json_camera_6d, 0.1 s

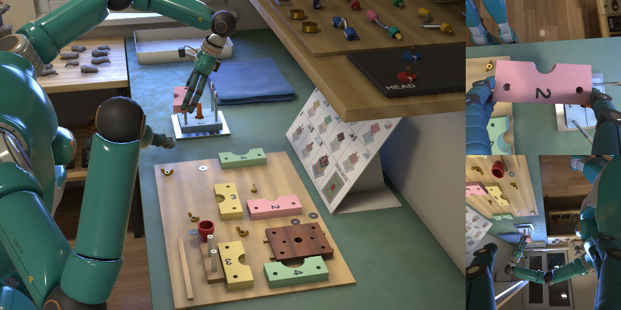R -193 -14 1076, -12 16 98, -99 9 -13, 126, tips 0 -75 146, 12 74 147, -12 74 147. L -128 -170 1650, -44 79 44, -6 -51 86, 125, tips 0 72 146, 12 -70 147, -12 -70 147. Base. Camera 877, 0 -86 -52
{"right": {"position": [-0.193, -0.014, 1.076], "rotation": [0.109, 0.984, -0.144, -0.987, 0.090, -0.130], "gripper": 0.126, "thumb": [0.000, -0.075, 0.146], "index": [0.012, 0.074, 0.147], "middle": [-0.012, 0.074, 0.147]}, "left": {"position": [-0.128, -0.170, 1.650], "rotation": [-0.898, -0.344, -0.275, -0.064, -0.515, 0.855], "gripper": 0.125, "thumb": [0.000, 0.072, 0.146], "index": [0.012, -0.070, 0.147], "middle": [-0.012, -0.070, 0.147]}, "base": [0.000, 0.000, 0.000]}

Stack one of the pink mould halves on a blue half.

{"right": {"position": [-0.193, -0.015, 1.077], "rotation": [0.109, 0.984, -0.144, -0.987, 0.090, -0.130], "gripper": 0.126, "thumb": [0.000, -0.075, 0.146], "index": [0.012, 0.074, 0.147], "middle": [-0.012, 0.074, 0.147]}, "left": {"position": [-0.124, -0.201, 1.675], "rotation": [-0.811, -0.181, -0.556, -0.425, -0.470, 0.773], "gripper": 0.109, "thumb": [0.000, 0.035, 0.151], "index": [0.012, -0.040, 0.151], "middle": [-0.012, -0.041, 0.151]}, "base": [0.000, 0.000, 0.000]}
